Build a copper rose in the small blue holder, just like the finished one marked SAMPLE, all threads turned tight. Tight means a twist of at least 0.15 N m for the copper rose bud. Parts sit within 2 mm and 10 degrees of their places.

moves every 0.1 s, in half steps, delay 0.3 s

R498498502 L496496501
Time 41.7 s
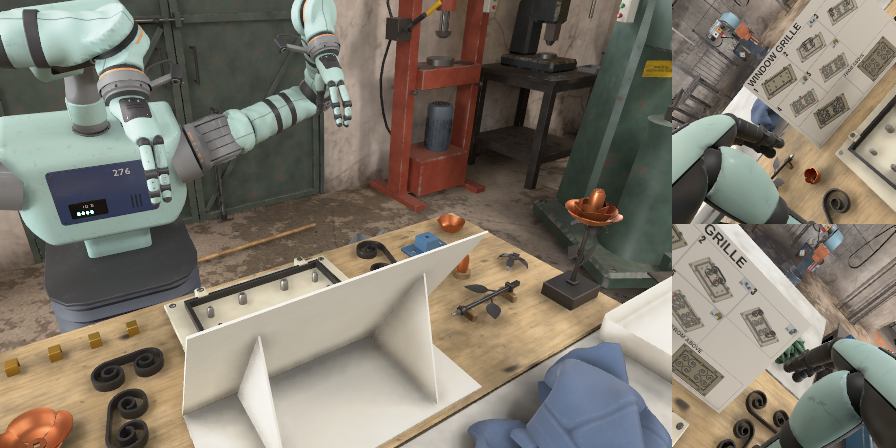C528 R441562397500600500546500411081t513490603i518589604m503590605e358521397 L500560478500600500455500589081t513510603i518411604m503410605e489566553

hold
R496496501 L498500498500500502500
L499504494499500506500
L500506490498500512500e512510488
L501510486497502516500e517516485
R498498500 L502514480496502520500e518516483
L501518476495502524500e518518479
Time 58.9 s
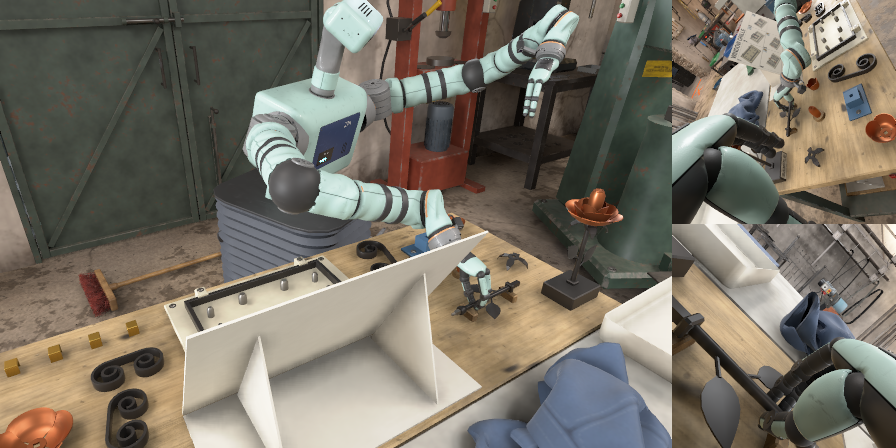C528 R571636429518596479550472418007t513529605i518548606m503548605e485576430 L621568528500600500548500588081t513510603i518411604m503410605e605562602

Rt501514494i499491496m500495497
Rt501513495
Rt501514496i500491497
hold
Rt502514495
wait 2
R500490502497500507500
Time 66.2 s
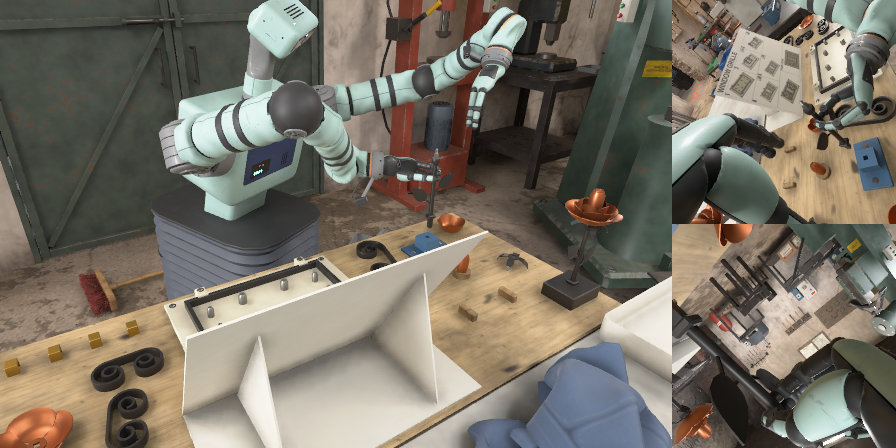C528 R557595485573499432568501573002t512532604i517546605m504547605e485548444 L582568506500600500547500588081t513510603i518411604m503410605e565562579

hold
hold
hold
R497502506 L494510499
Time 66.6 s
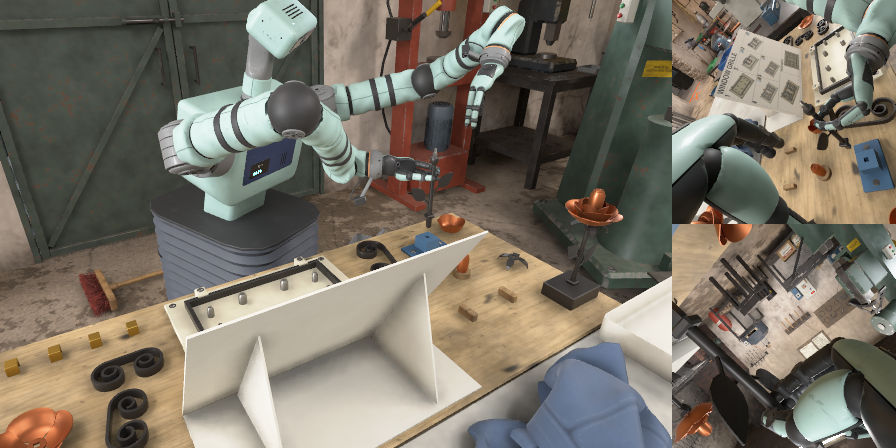C528 R556595484573499432568501573002t512532604i517546605m504547605e485548444 L581567506500600500547500588081t513510603i518411604m503410605e565562579

R500510512 L494530499
R503514517 L496556499
R503512515 L496578497
R500506510 L494594497
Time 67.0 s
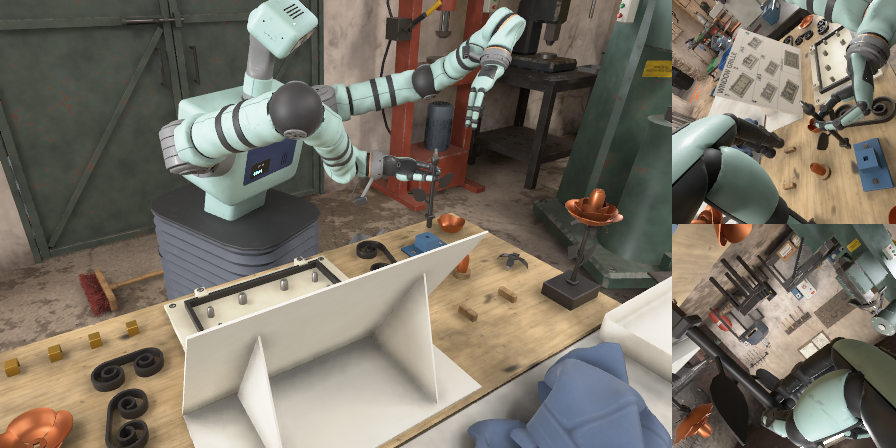C528 R556595485573499432568501573002t512532604i517546605m504547605e485548444 L581569506500600500547500588081t513510603i518411604m503410605e565562580

Rt502511496 L493600497
L493594497
L493584497
L494562499
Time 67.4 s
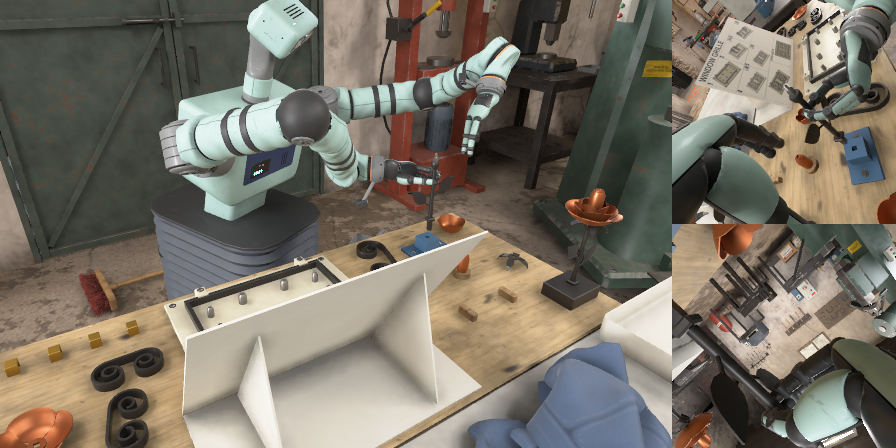C528 R557598488573499432568501573002t512532604i517546605m504547605e488552446 L581586505500600500547500588081t513510603i518411604m503410605e566573584

L496538499
L498516500
hold
hold
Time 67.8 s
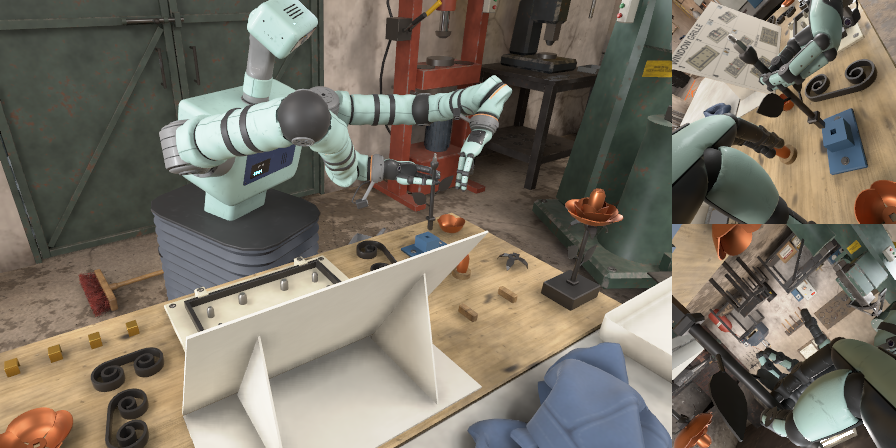C528 R557598488573499432568501573002t513532604i517546605m504546605e488552446 L580605505500600500547500588081t513510603i518411604m503410605e566584588

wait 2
L496494501
L494494501
R496496499 L494494499
hold
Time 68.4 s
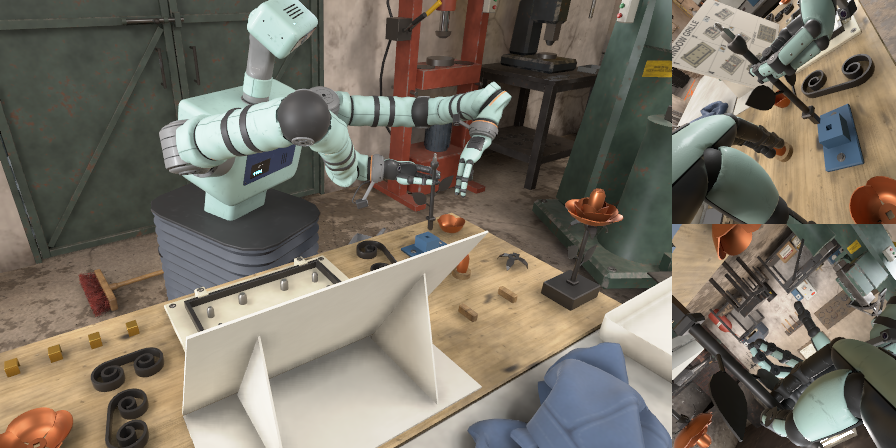C528 R557598488573499432568501573002t513532604i517546605m504546605e488552446 L580608505500600500547500588081t513510603i518411604m503410605e566585588

hold
R496500499500496500500
R496504501500492500500
R496508501500488502500
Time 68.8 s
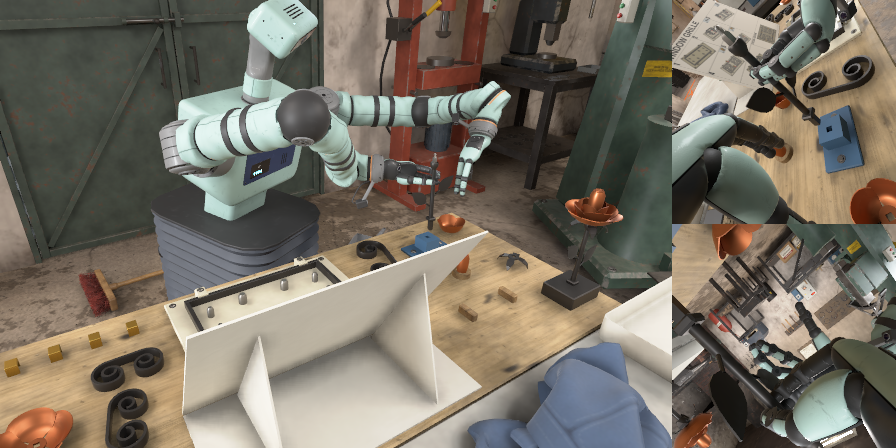C528 R557598488573499432568501573002t513532604i517546605m504546605e488552446 L580607505500600500547500588081t513510603i518411604m503410605e566585588

R496512501499486504500
R496508501500486502500e494494497
R498504502500490502500
R498500502t500511497
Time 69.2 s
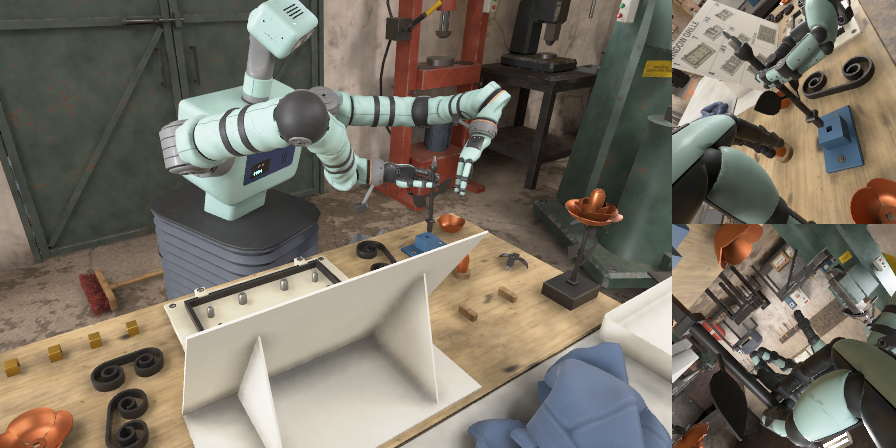C528 R557600488578500437563502578002t513532604i517546605m504546605e487552445 L580607505500600500547500588081t513510603i518411604m503410605e566585588

hold
hold
R496496497502494500500
R496496497504490503500
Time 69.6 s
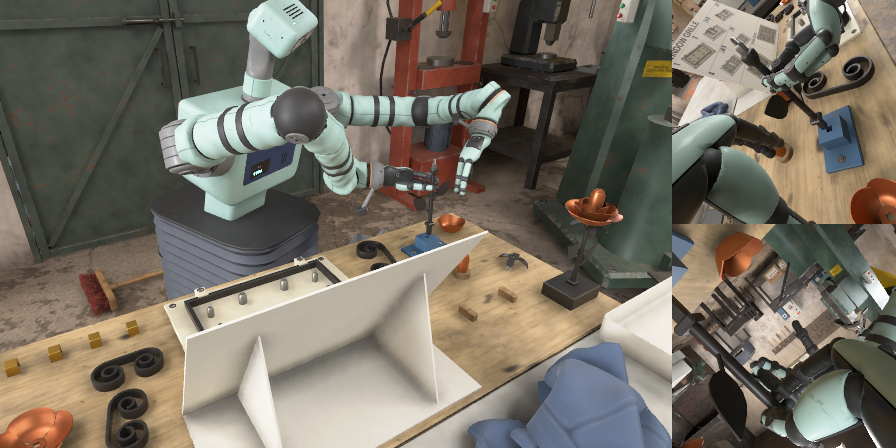C528 R557602489581501442558503581002t513532604i517546605m504546605e486550444 L580607505500600500547500588081t513510603i518411604m503410605e566585588

R497496495504490503500
R497496495504490503500
Rt502509496m500498499
R498496500500498500500
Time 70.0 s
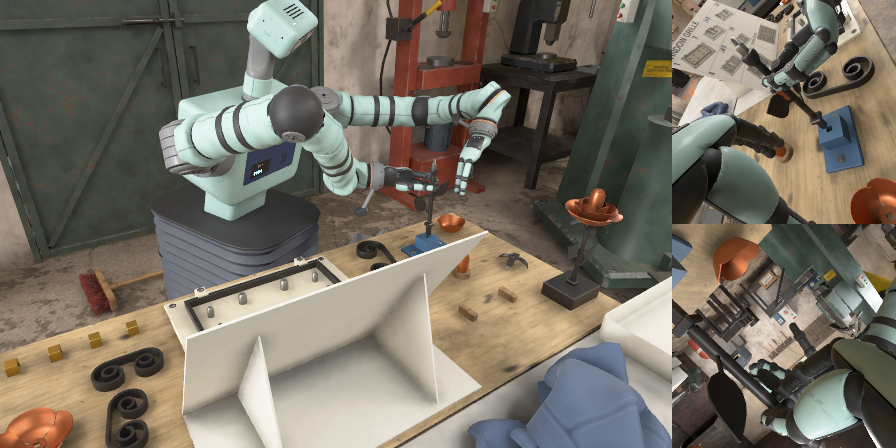C528 R557602488584503446554502584000t512535603i517543604m504544604e485549443 L580607505500600500547500588081t513510603i518411604m503410605e566585588

Rt501501501i501499501m499498501
Rt501500502
hold
Rt501503499i500497499m500499500
Rt501505498i500495499m501499500
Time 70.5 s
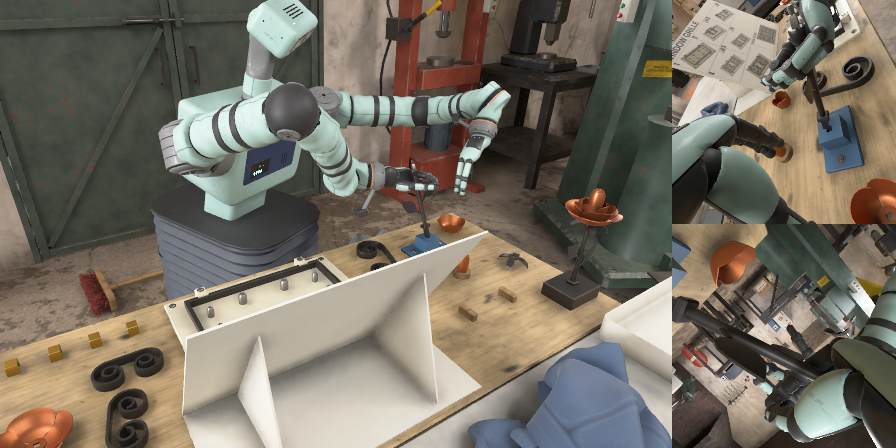C528 R558602488586504449551502586000t512536603i517544605m504543604e483548442 L580607505500600500547500588081t513510603i518411604m503410605e566585588

hold
Rm500498500
Li499500500m500507500
Li497500500m500525495
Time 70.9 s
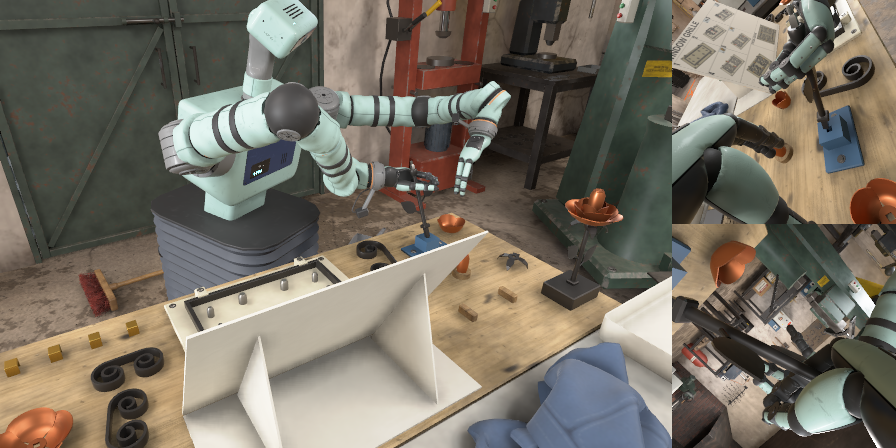C528 R557602488586504449551502586000t512535604i518543606m503542605e483548442 L580607505500600500547500588081t513510603i518411604m503410605e566585588

Rm500499499 Li496500500m501545478
Rt501504499i499497499 Li496500500m502545461
Li498500500m500528463
Li498500500
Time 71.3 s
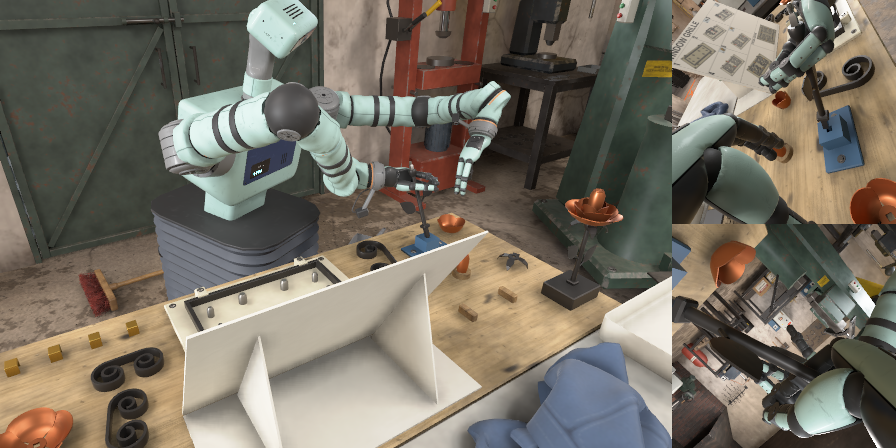C528 R557602488586504449551502586000t512535604i518542606m503541605e483548442 L580607505500600500547500588081t513510603i517411604m503419605e566585588

Lm501502494
Lm501500497
Lt500498501i500502501
R498496498 L494500497499496506500t500493501i500507501m500500498
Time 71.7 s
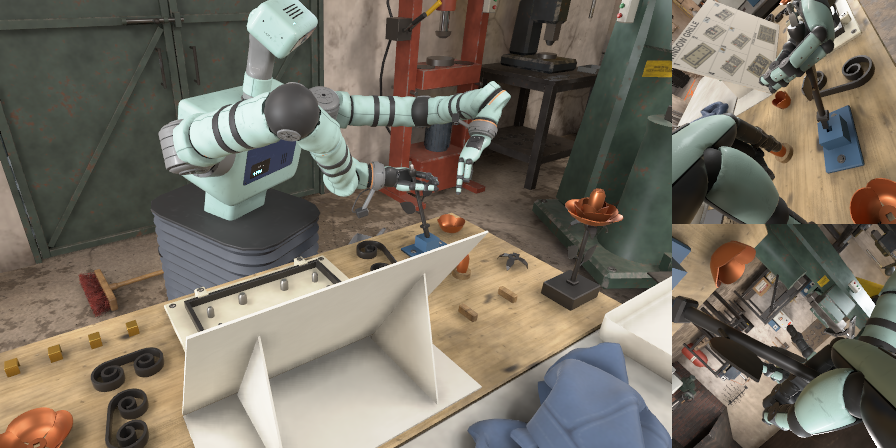C528 R557602488586504449551502586000t512535605i518542606m503541605e483548442 L580607505500600500547500588061t513511603i513412604m504463565e566585588

R500496498502500502500 L493504495499490514500t500489501i500511501
R501498496505500505500 L490510490500484522500t500488501i500512501
R501498494507500505500 L487514485498478530500i500512500
R503496493505500505500 L485518483497474534500t500493499i500512500
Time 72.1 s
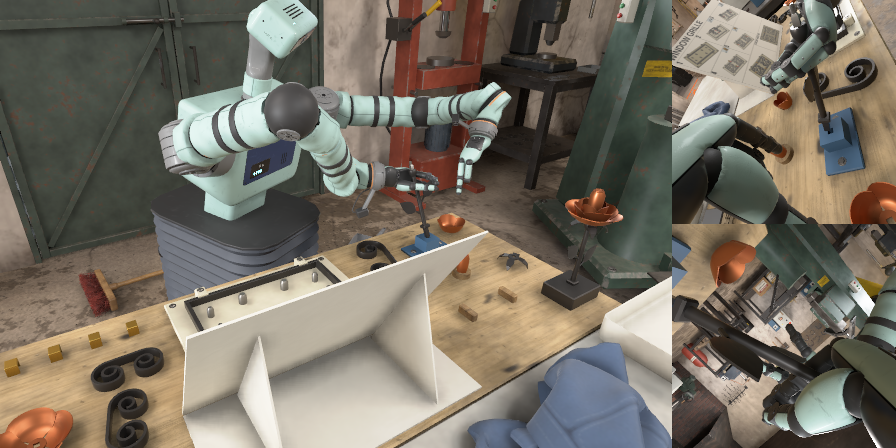C528 R558602488586504449551502586000t512535605i518542606m503541605e483548442 L579608504496600500545502589056t513508604i513416605m505463562e566585588

R506496491505500505500t500504499i500498499 L485520483497472536500t500496498i500511500
R503496493507500505500 L483518484495472538500t500493499i500505500
R503496493507500505500 L483520484495472538500t500490500i500505500
R503496493507500505500t501504499 L483520484497472538500t500498500
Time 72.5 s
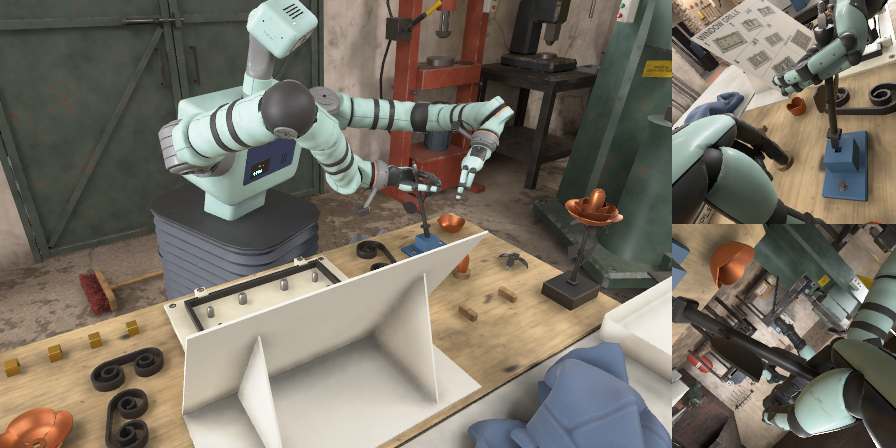C528 R559602487585510449551501586000t512535605i518542606m503541605e482547441 L576612501473596496527512596036t513495605i513431605m505463562e566589588

R503498493507500505500 L483520484497472538500t500489499i501514497m500500498
R504498491507500507500 L480518486497472538500t500498500i500501500m500500501
R506498491507500507500t501504498e494490499 L480516488496472540500t500496500m500500501
R503496493507500505500i500501500 L478516488496472540500m500500501
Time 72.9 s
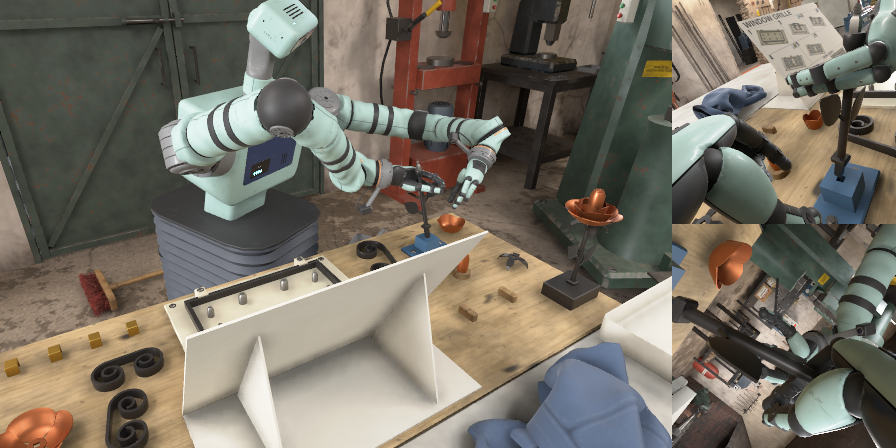C528 R560602485585517450551499586000t512534605i518541605m503541605e481546439 L572616497448584484501519598026t513489605i513437605m505463562e564596590

R503496494507500505500 L478516490497472538500
R503498493507500505500t501505499i500499500 L478514490497472536500
R503498493507500505500t501505499 L478512490497474534500
R501498494 L481508492497480526500
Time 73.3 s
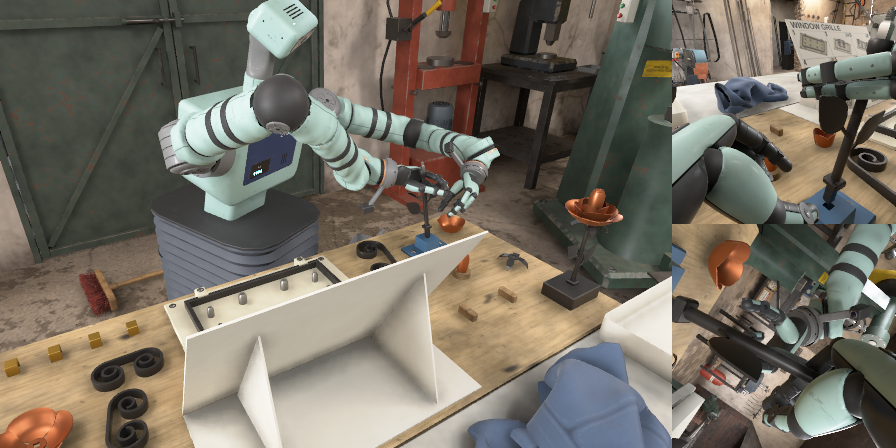C528 R562603483584524451551497586000t512534604i518541605m503541605e479544439 L568620494430564469474518595021t513484604i513438605m505463563e562603594

R501498496504500503500i500499499 L487504495499488518500
L492502498500494510500
hold
L496496499
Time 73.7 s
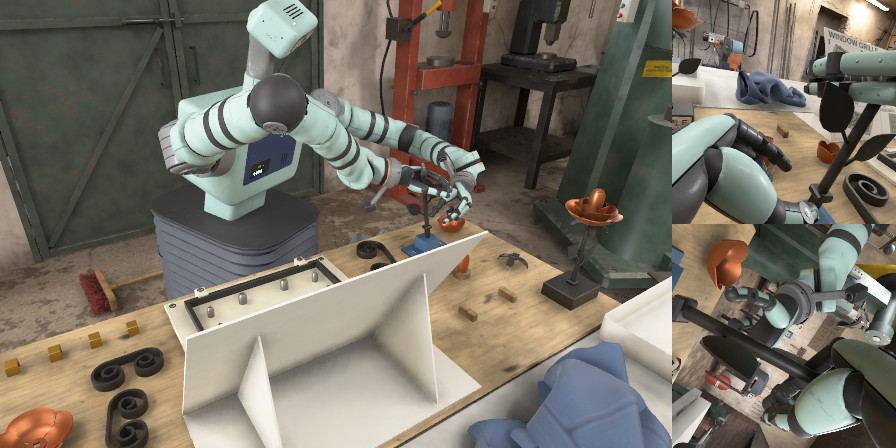C528 R563603482583529452552495586000t512535605i518542605m503541605e478544438 L564622491424547455454511588021t513484604i513438605m505463562e559608599

hold
Lt500497500i500503500
L492498498500496498500
L489500496501492496500t500493499i500507499m500500498
L483504493503490494500t499500500i500501500m500499500
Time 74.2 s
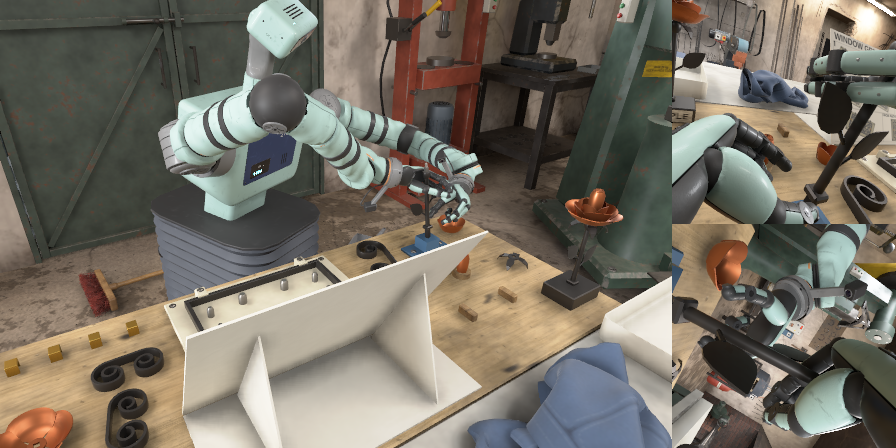C528 R563603482583530452552495586000t512535604i518543605m503541605e478544438 L563623491423544454453510588021t513484604i513438605m505463562e558609600

L478506490505488495500t500496499i500504499m500500499
L478504490503488496500t500500501i500499500m500500501
L480504490t500498500i500503500
L485504493500498498500t500495499i500506499m500500499
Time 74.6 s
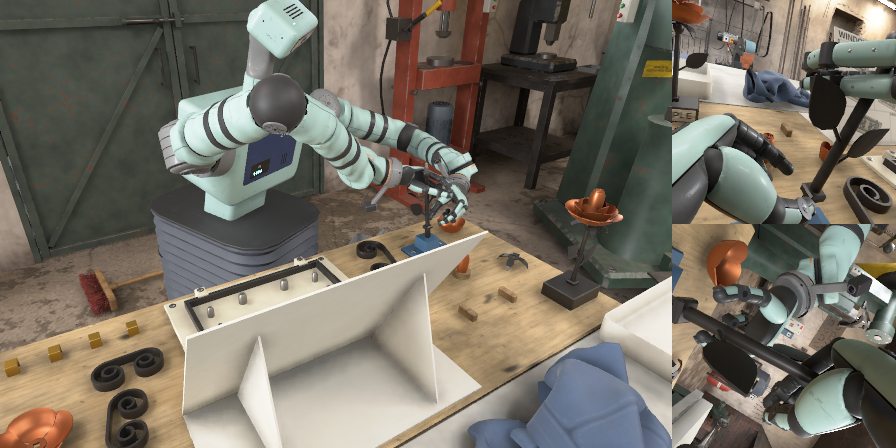C528 R563603482583530452552495586000t512535604i518543605m503541605e478544438 L562624490427547450449510585014t513479604i513443605m505463561e558608601

L489504494t500501500i500499500m500500501
hold
Lt500503501m500500501
Lt500499500i500501500
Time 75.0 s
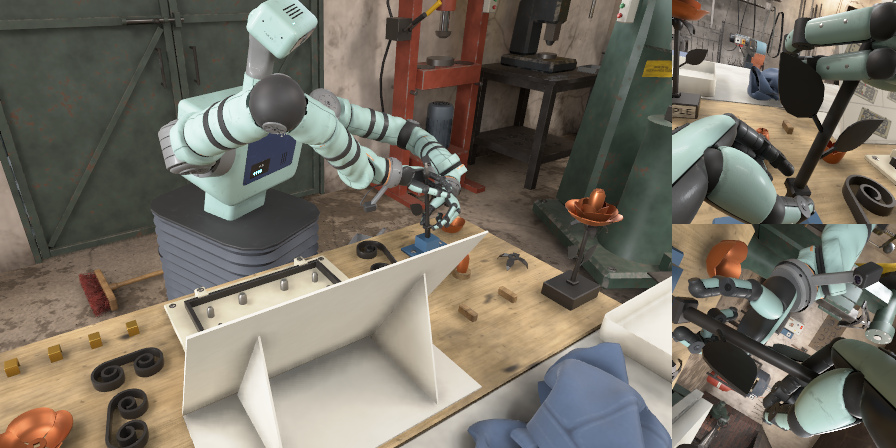C528 R563603482583530452552495586000t512535604i518543605m503541605e478544438 L558626488430549447444510582012t513478604i513444605m505463562e559606602

Rt501504499 Lt500495500i500503500
Lt500494500
Li500503500
Lt500498500i500503500
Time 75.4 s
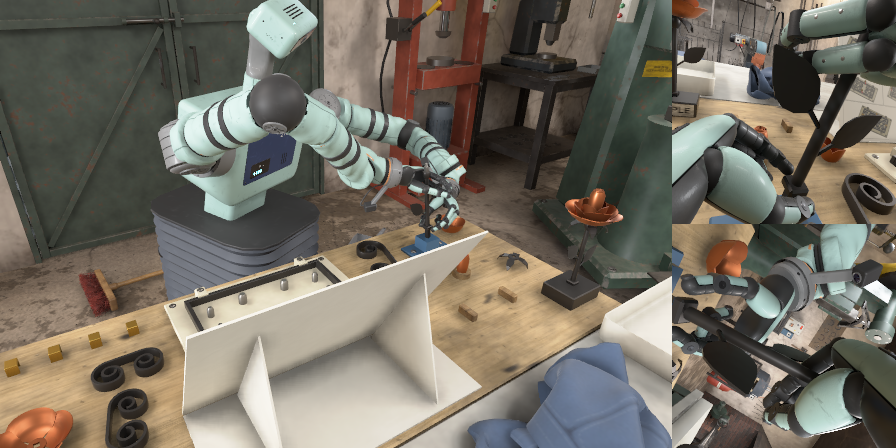C528 R563603482583530452552495586000t512535604i518543605m503541605e478544438 L557626487430549447444510582013t513479604i513443605m505463562e559606601

Ri500497499 Lt500501500i500503500
Li500502500
Lt500495499i500502499
Lt501490498i501506498m500500498
Lt501487497i501509497m500500497
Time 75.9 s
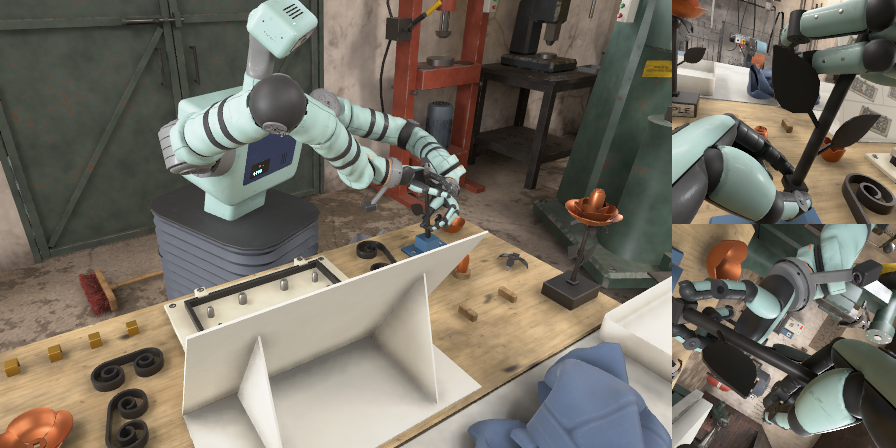C528 R563603482583530452552495586000t512536604i518543605m503541605e478544438 L558626487431549447444510582008t513475605i513446605m505463562e559606602

Lt501489497
Li501510497m500500497
Ri499497499 Lm500500497
hold
Lm500500497
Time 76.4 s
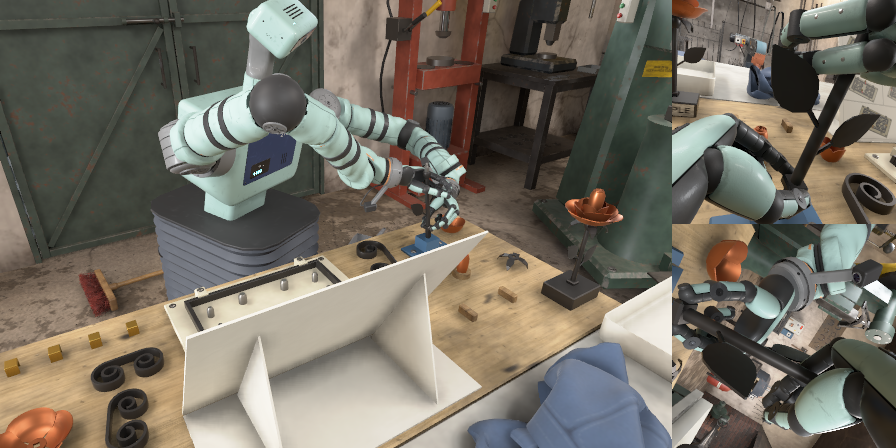C528 R563603482583530452552495586000t512536604i519543605m503541605e478544438 L558626487430549447444510582005t513473604i513447605m505463560e559606601

hold
R498496500
R500496500500500502500 L498496502502500502500m500500498
R500496500501502504500 L498494502501502504500
R502494500503504507500 L498494502503504507500
R504496501503506507500 L500494502503506507500t501490497m500499498
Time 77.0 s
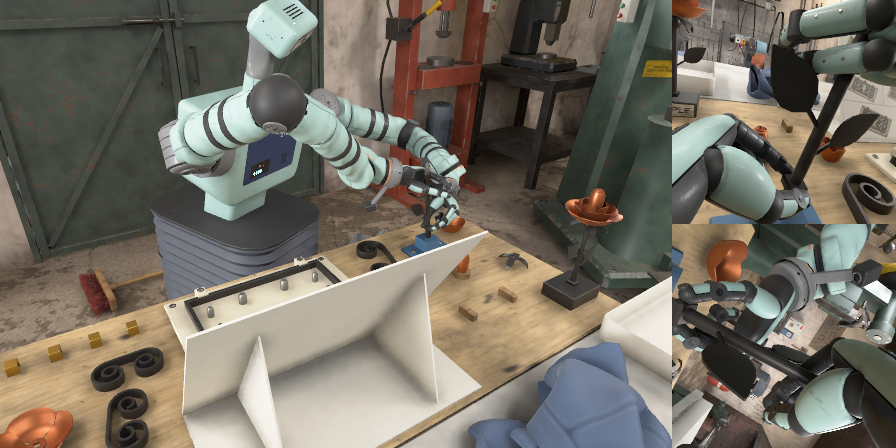C528 R564603482583530452552495586000t512535604i518543605m503541605e478544438 L558626487431549447444510582005t513473604i513447605m506463556e559606601

R504496501503506507500 L500494502503506507500
R504498499504506509500 L500496502503506507500
R502498498505504507500 L498496500503506507500
R500498500501502504500 L498496500503504507500
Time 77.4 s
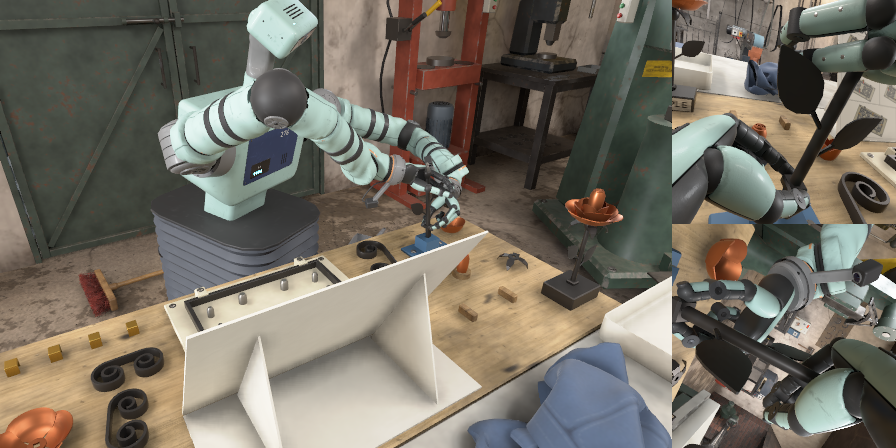C528 R565603482580534450554496584000t512535604i518543605m503541605e479542440 L558626488427546450446506584005t512473604i513447605m506463554e559607601

R500498500501502504500
hold
hold
R496498497 L498498500
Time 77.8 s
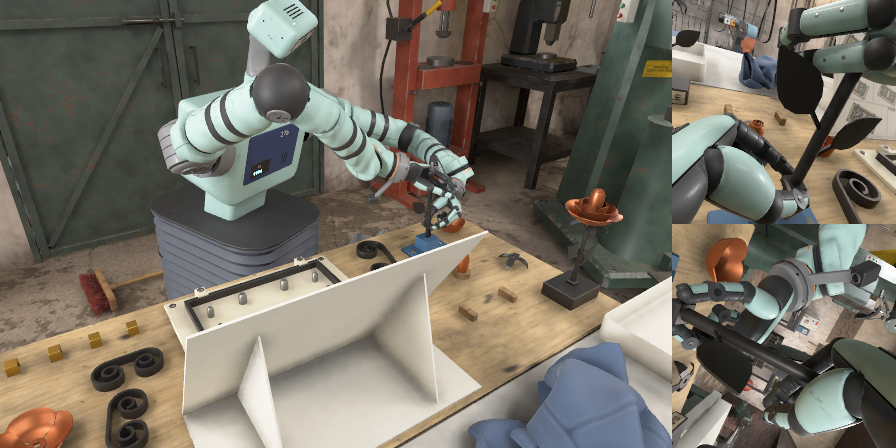C528 R566604482576539448557497582000t512535604i518543605m503541605e479540442 L558626488422543454449501586006t512473604i513447605m506462553e559608599

R496500497e503500505
R496500499e505500507 L498500500
R496500501e504504501 L498500500
R498502500e505510497 L496502499
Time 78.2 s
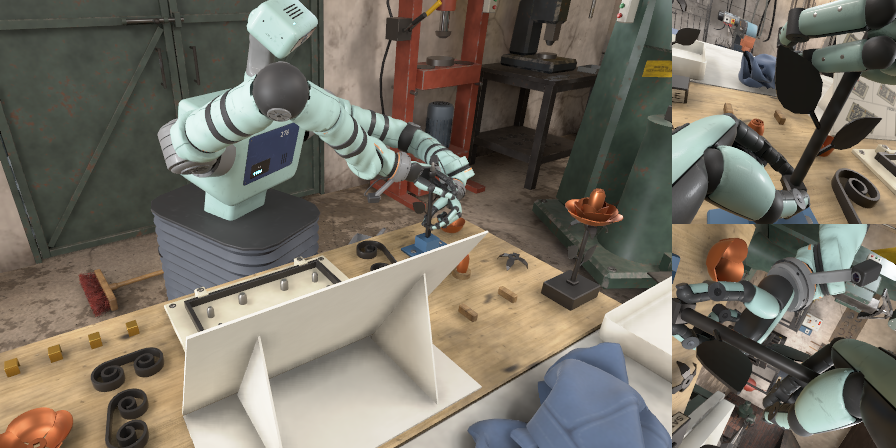C528 R566604481575541448558497582000t512535604i518543605m503541605e479540442 L558626488422543454450501586006t512473604i513447605m506462553e559608599

R498502500 L496502499
R496502499 L498502500
R496500499
hold
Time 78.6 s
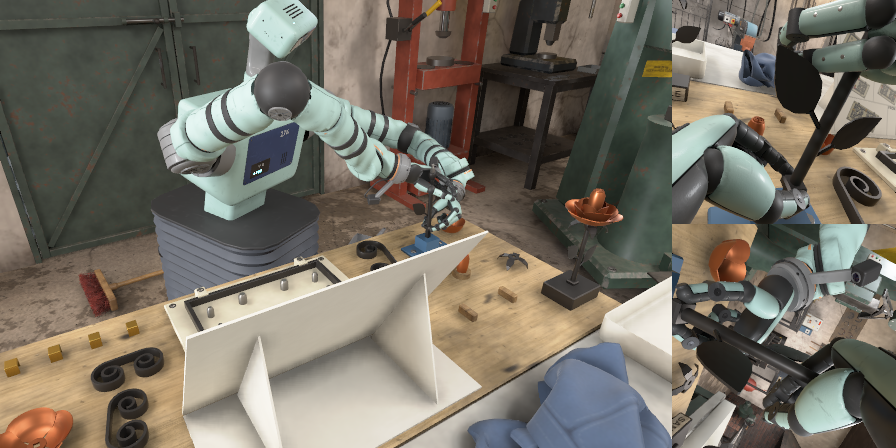C528 R566605481575541448558498582000t512535604i518543605m503541605e479540443 L558627488422543454449501586006t512473604i513447605m506462553e559608599

hold
R498496502 L496500499
R498494502t500496500i500505501m500506501 L496502499e501498496
R498490500t500482501i501515502m499517502 L498506502
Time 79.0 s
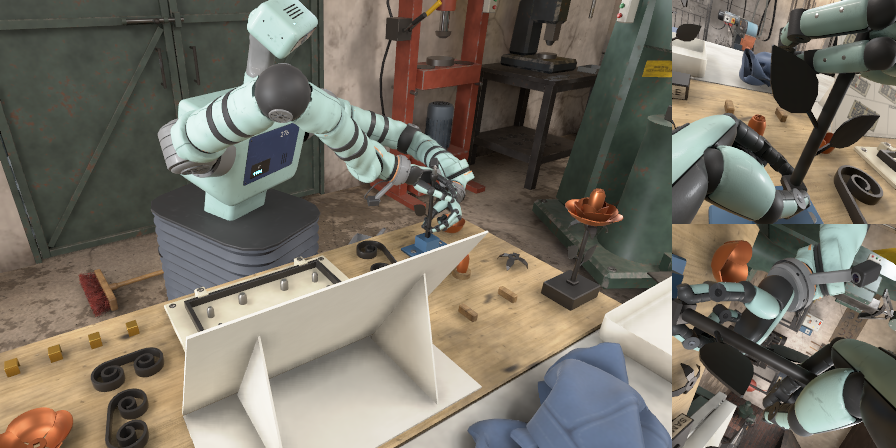C528 R566606481575541448557497582000t512535604i518543605m503541605e480541443 L558627488422543454449501586006t512473604i513447605m506462553e559609599

R498486500t500473500i501525501m500526501 L498508502
R496482501t500476500i500525500m501520500 L496508499
R496476499i499516498m501513499 L496508499
R496468499t501494499m501507499 L498506500
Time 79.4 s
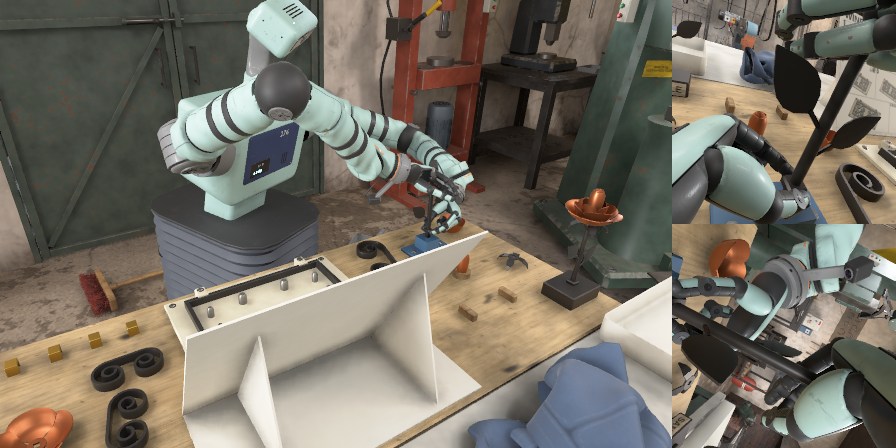C528 R566605481575541448558498582011t512527605i519551607m503551606e480540443 L558629488422543454449501586006t512473604i513447605m506462553e559608599

R498462500i499501499 L498504500t501492498i501507498
R498456502 Lt500497499i500502499
R496452499m500501500 Lt500501500i500499500
R496456499e483472513 Lt499502500i500499500
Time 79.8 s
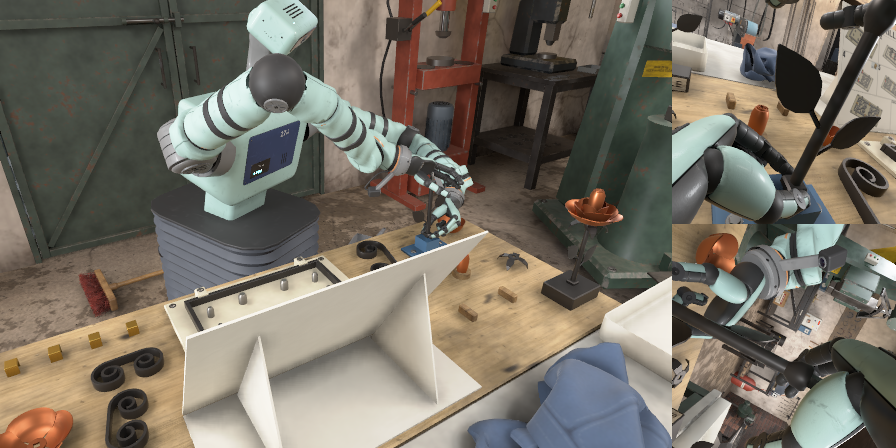C528 R566599482575541448557498582049t512509605i518571605m504569606e478537443 L558632488422543454449501586006t512473604i513447605m506462553e558610599

R498464500 Lt499503500i500499500
R498478500 Lt499503500i500498500
Lt499508500i500494500m500500501
Lt500511500i500493500m500501505
